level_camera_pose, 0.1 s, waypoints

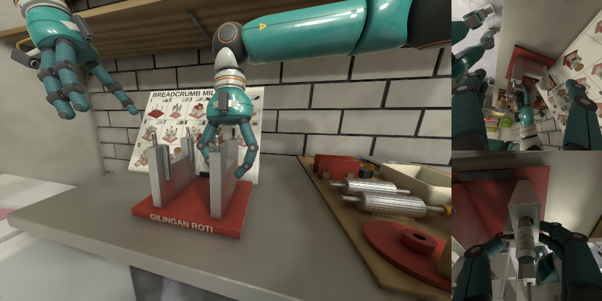R 2 104 276, -3 97 -22, 96 -3 -26, 35, tips 0 -26 145, 12 26 147, -12 26 146. L -209 -10 281, 43 90 2, -6 1 100, 126, tips 0 75 146, 12 -74 147, -12 -74 147. Base. Head -20 14. Camera 186, 0 24 97, 100 0 0
R501526319497597478596497474035t500500500i500500500m500500500 L448497320543590502494501600126t500500500i500500500m500500500 B500500500 E500500

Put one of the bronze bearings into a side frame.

R501522319496597478596497474034t500499500 L448498320543590503494500600126i500499500m500501500 E500498
